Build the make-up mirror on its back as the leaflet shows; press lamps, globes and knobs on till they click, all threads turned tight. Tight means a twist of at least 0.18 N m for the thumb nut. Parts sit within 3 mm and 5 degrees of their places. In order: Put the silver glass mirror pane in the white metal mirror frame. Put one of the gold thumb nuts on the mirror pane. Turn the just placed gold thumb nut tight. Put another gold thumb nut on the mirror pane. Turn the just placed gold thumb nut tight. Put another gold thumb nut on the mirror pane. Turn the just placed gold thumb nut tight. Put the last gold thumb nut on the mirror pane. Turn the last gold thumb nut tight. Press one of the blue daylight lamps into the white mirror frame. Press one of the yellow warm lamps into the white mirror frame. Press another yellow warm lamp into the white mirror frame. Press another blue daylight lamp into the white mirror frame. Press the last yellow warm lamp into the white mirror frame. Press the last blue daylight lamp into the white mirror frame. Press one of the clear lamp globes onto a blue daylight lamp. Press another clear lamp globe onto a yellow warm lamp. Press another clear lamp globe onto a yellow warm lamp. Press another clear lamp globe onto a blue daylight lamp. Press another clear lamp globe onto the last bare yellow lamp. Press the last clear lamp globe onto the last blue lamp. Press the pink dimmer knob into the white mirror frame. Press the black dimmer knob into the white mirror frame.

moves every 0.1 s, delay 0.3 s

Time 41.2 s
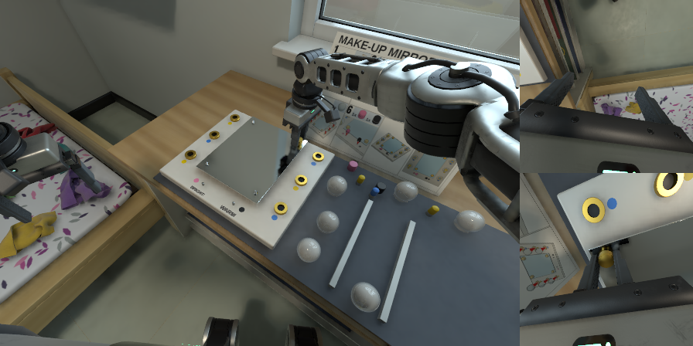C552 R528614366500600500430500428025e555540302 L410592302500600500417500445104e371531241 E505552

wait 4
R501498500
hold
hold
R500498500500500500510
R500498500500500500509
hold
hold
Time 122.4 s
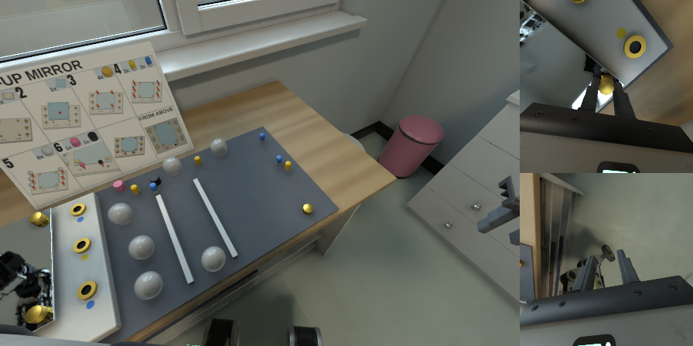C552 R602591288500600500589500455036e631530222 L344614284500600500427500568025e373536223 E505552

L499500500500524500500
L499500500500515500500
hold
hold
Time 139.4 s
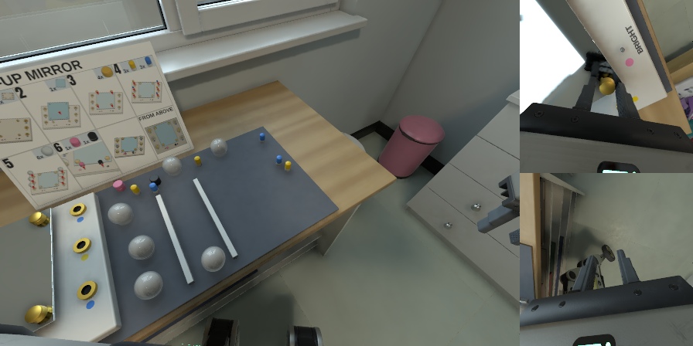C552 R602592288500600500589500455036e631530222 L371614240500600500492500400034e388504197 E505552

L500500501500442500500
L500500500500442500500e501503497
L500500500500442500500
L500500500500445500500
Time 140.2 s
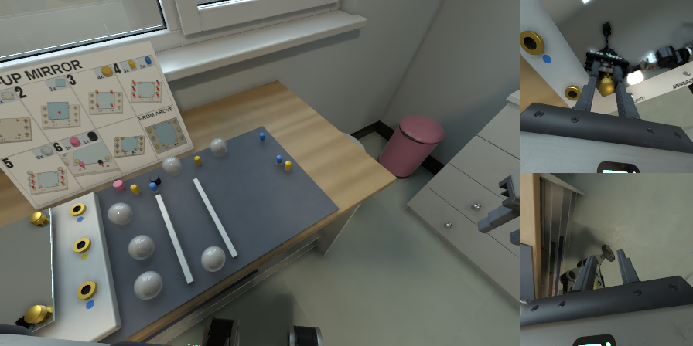C552 R602592288500600500589500455036e631530222 L371614240500600500600500495034e389506195 E505552

hold
L500500500500505500500
L500500500500525500500
L500500500500546500500e500498501
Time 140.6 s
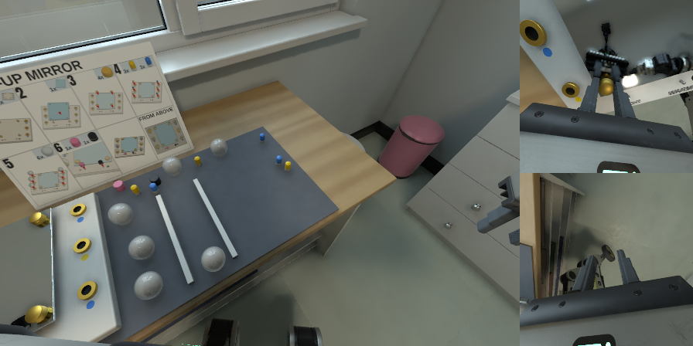C552 R602592288500600500589500455036e631530222 L371614240500600500600500497025e389506195 E505552

L500500500500556500500
L499500500500559500500e500499500
L499500500500559500500
L499500500500559500500
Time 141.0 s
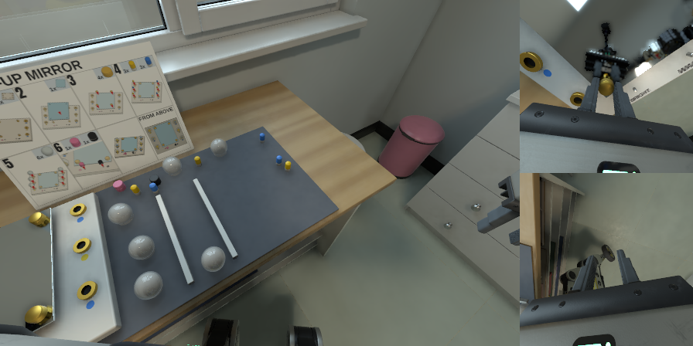C552 R602592288500600500589500455036e631530222 L371614240500600500582500443025e388505195 E505552

L499500500500559500500e499499503
L498500501500559500500
L498500501500559500500e499500501
L498500502500559500500
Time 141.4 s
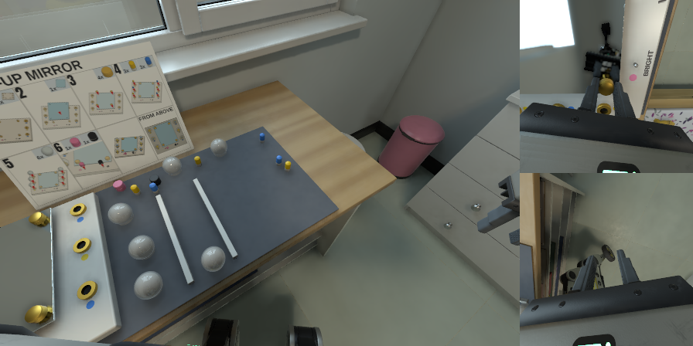C552 R602592288500600500589500455036e631530222 L371614240500600500509500400025e388504196 E505552

L498500502501559500500e500500501
L499500502501559500500
L499500502501559500500e500500500
L499500503501559500500
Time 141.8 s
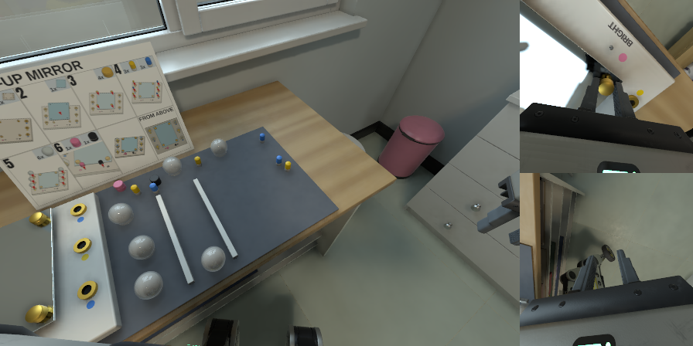C552 R602592288500600500589500455036e631530222 L371614239501600499437500422025e388504197 E505552

L499500503501559500500
L500500503501559500500e500500500
L500500503501559499500
L501500503501559499500e500501499
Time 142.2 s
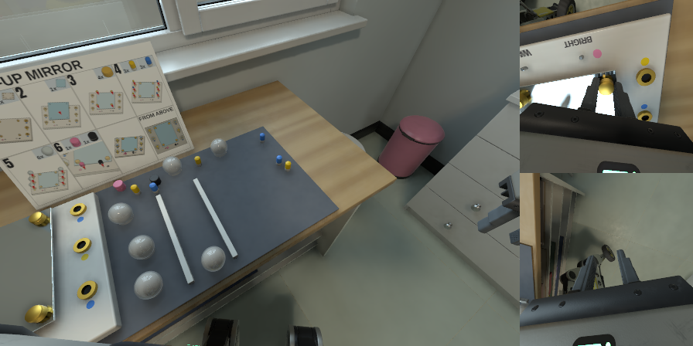C552 R602592288500600500589500455036e631530222 L371614239500600499400500498025e388503198 E505552

L501500503501559499500
L501500502501559499500e500500500
L501500502501559499500
L501500502500559499500e500501500
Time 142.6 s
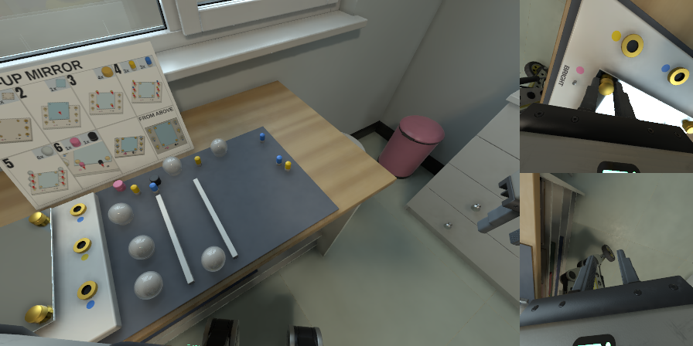C552 R602592288500600500589500455036e631530222 L371614239499600499434500575025e388503198 E505552

L501500502500559499500
L501500501500559499500
L501500501500559500500e500499499
L501499501500555500500
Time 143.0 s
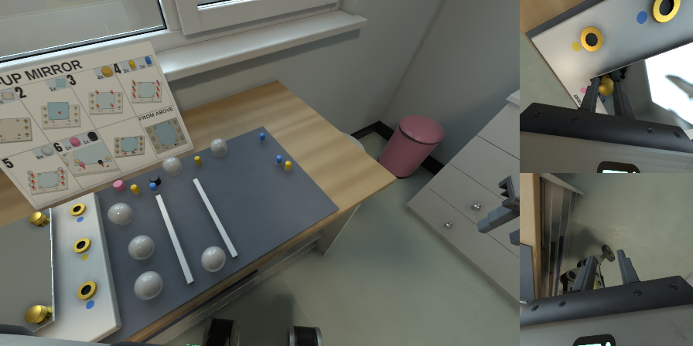C552 R602591288500600500589500455036e631530222 L371614240500600500527500596025e388502198 E505552

L501499501500535500500
hold
hold
hold
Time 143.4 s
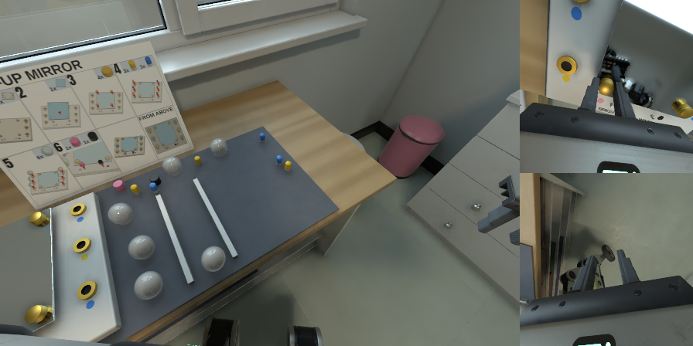C552 R602592288500600500589500455036e631530222 L371614240500600500584501554025e387502199 E505552

L501499500500500499510
hold
hold
hold
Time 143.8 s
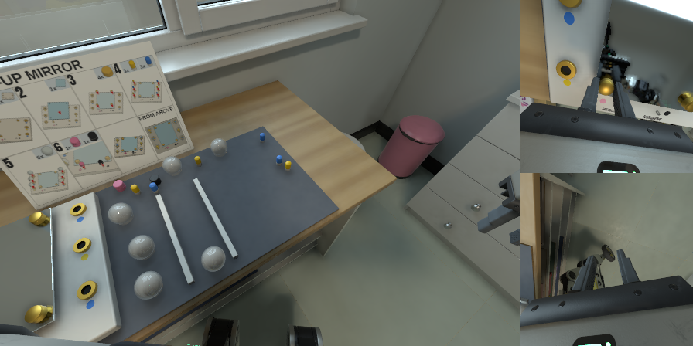C552 R602592288500600500589500455036e631530222 L371614240500600500585500553026e387502199 E505552

L499501500500487500500
L500500500500463501500e501502498
L500500500500447501500
L500500500500442500500
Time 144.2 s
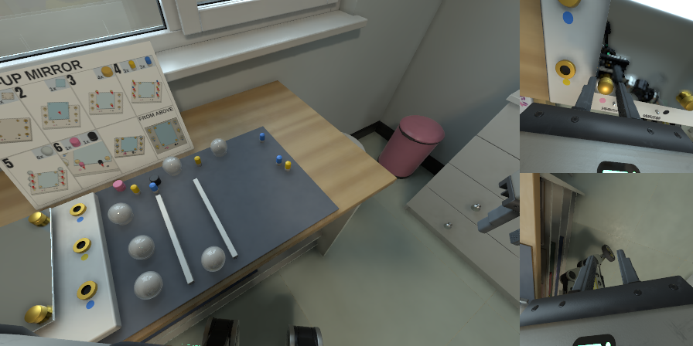C552 R602592288500600500589500455036e631530222 L371614240500600500584500554034e387502199 E505552

L500500500500441500500e500501499
L500500500500441500500
L500500500500441500500e500503498
L500500500500441500500
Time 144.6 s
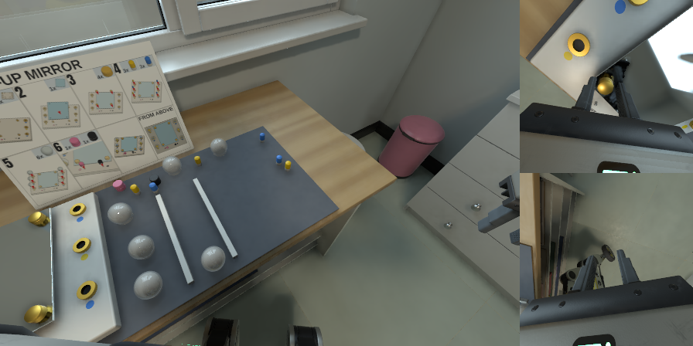C552 R602592288500600500589500455036e631530222 L371614240500600500512500599034e388502198 E505552

L500500500500441500500e501501498
L500500500500441500500
L500500500500441501500e501501498
L500500500500442501500
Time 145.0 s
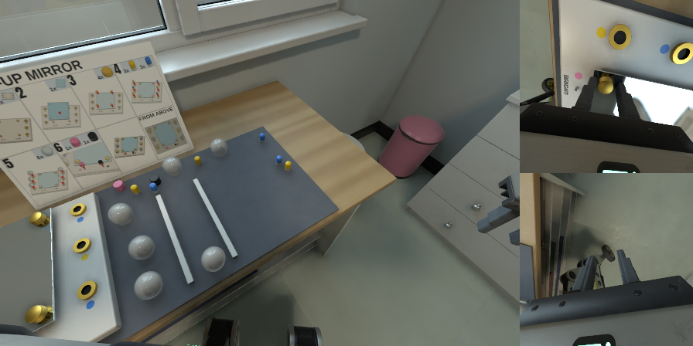C552 R602592288500600500589500455036e631530222 L371614240500600500431500573034e388503198 E505552

L500500500500441500500
L500500500500441500500e500502498
L500500500500441500500
L500500500500441500500
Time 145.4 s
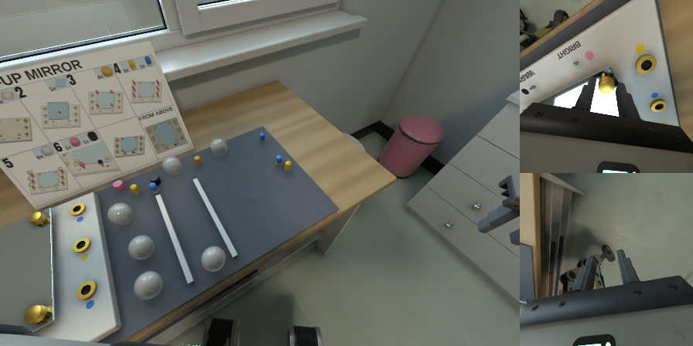C552 R602592288500600500589500455036e631530222 L371614240500600500400500505034e388503198 E505552

L500500499500441500500e501502499
L500500500500441500500
L500500500500441500500e501503497
L500500500499442500500
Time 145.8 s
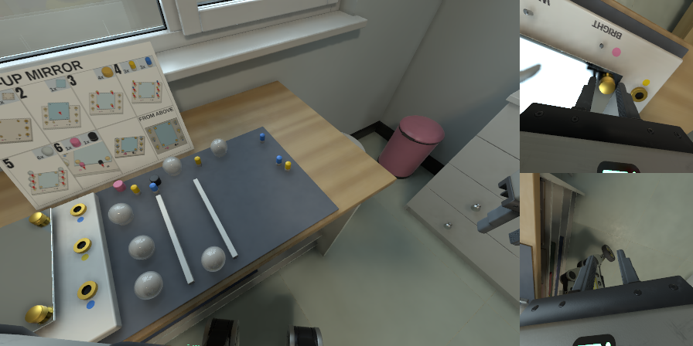C552 R602592288500600500589500455036e631530222 L371614240500600500432500426034e388504197 E505552

L500500500499441500500e500502498
L500500500500441500500
L500500500500441500500e501502497
L500500499500441500500
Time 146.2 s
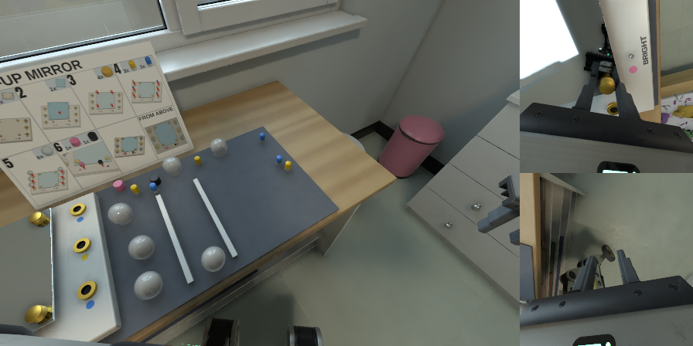C552 R602592288500600500589500455036e631530222 L371614240500600500513500401034e388504196 E505552

L500500500500441500500e501502497
L500500500500441500500
L500500500500454500500e501503498
L500500500499478500500
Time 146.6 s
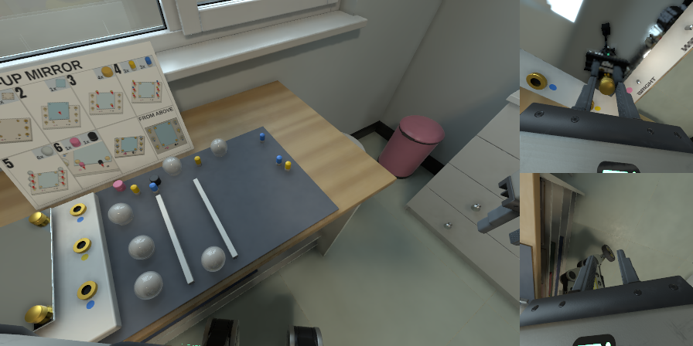C552 R602592288500600500589500455036e631530222 L371614240500600500590500456034e389505195 E505552

L500500501500495500466
L500500500500500500500
hold
hold
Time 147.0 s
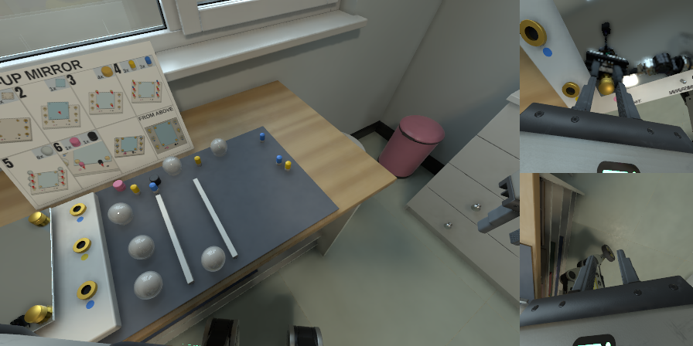C552 R602592288500600500589500455036e631530222 L371614240500600500600500496025e389506195 E505552

L500500500500513500500
L500500500500536500500
L500500500500553500500e499500502
L500500500500558500500
L499500500500559500500e500499500
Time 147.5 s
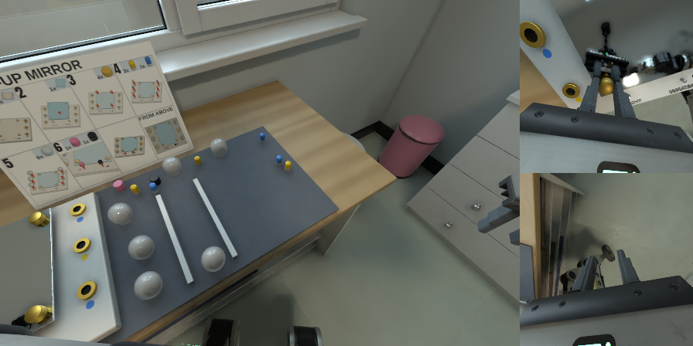C552 R602592288500600500589500455036e631530222 L371614240500600500599500489025e389505195 E505552

L499500500500559500500
L499500500500559500500
L499500501500559500500e499499502
L499500501500559500500
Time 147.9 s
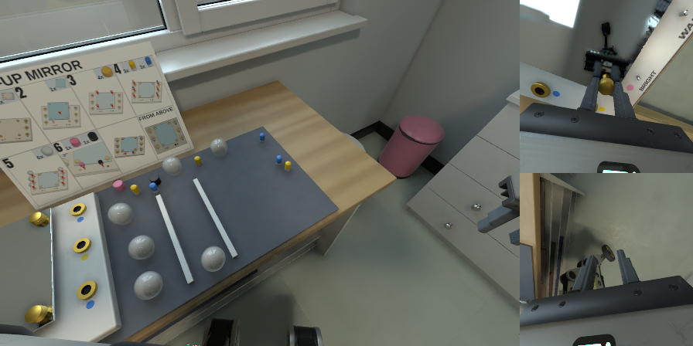C552 R602592288500600500589500455036e631530222 L371614240500600500560500420025e388505196 E505552

L499500501500559500500e499501502
L499500502500559500500
L499500502501559500500e500500500
L499500502501559500500
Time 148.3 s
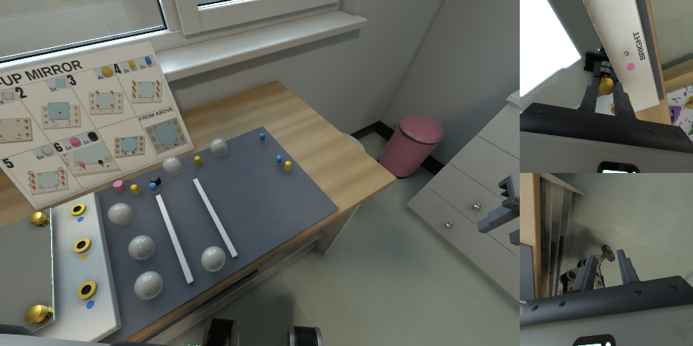C552 R602592288500600500589500455036e631530222 L371614240500600500466500406025e388504197 E505552

L499500502501559500500e500499501
L499500503501559499500
L500500503500559499500e499501500
L500500503501559499500
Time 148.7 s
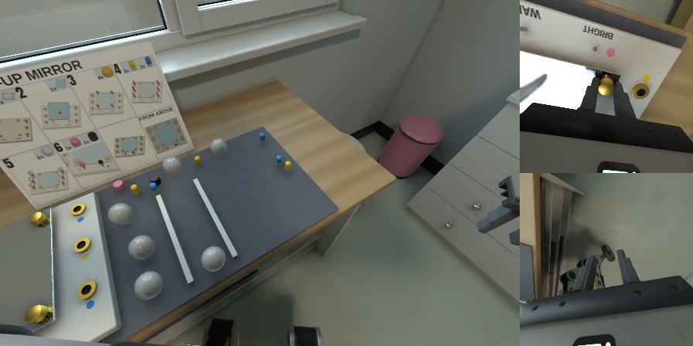C552 R602592288500600500589500455036e631530222 L371614239500600500406499466025e388503198 E505552

L500500503501559499500
L501500503501559499500e500500500
L501500502501559499500
L501500502500559499500
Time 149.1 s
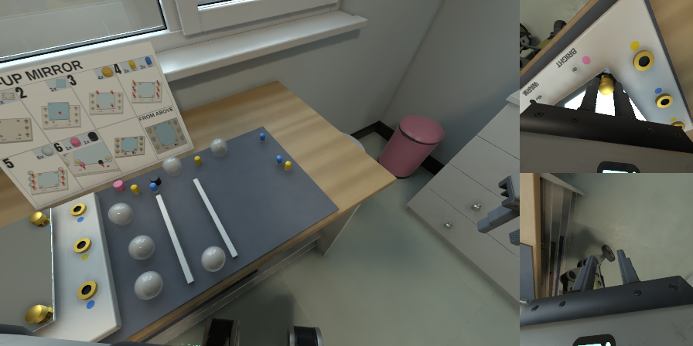C552 R602592288500600500589500455036e631530222 L371614239500600499409500540025e388503198 E505552

L501500502500559500500e500500500
L501500502500559499500
L501500502500559499500
L501500501500559500500e500500500
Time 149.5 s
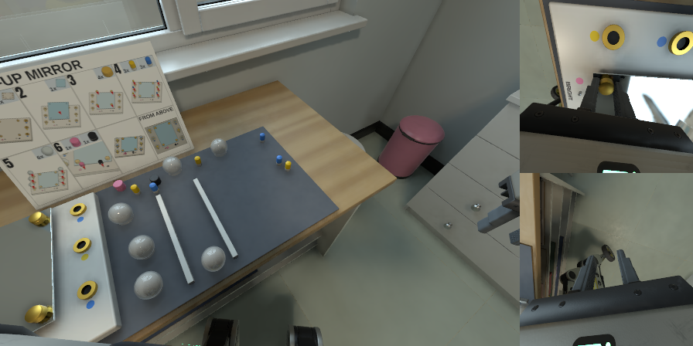C552 R602592288500600500589500455036e631530222 L371614239500600500472500596025e388502199 E505552

L501500501500559500500
L501500501500546500500
L501499500500523499500
hold
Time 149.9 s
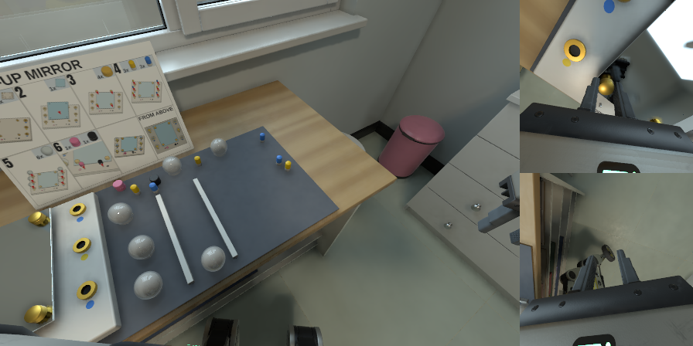C552 R602592288500600500589500455036e631530222 L371614240500600500556500583025e388502199 E505552

hold
hold
hold
hold
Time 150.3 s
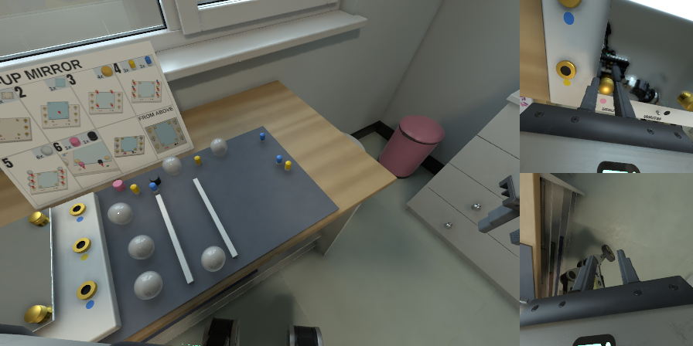C552 R602591288500600500589500455036e631530222 L371614240500600500585500552025e387502199 E505552

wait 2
L501498500500500500510
L501498500500500500509
L501499500
hold
L500501500500487500500e501503495
L500500500500466500500
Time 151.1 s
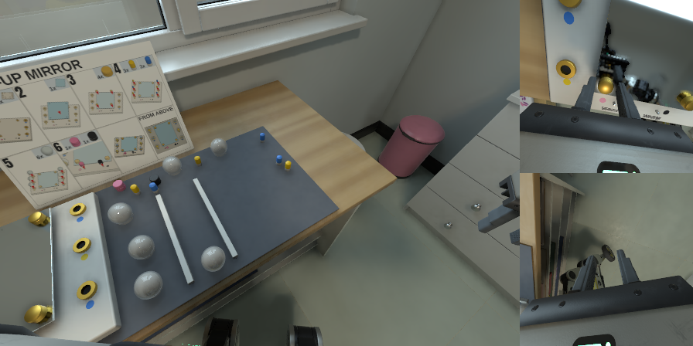C552 R602592288500600500589500455036e631530222 L371614240500600500585500553035e387501199 E505552

L500500500500450500500
L500500500500445500500e500500500
L500500500500445500500
L500500500500445500500e501501498
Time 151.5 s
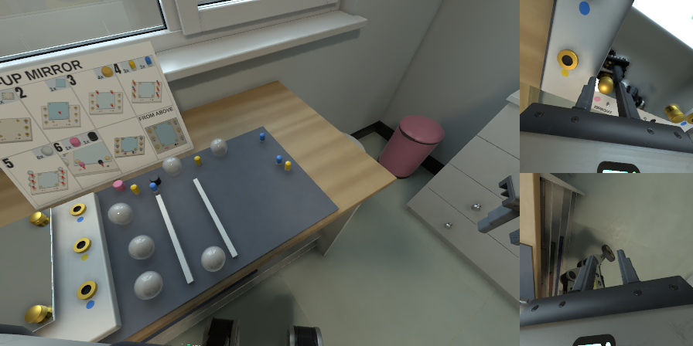C552 R602592288500600500589500455036e631530222 L371614240500600500563500577034e388502198 E505552

L500500500500445500500
L500499500500444501500e501501498
L500499500500444501500
L500500500500445500500
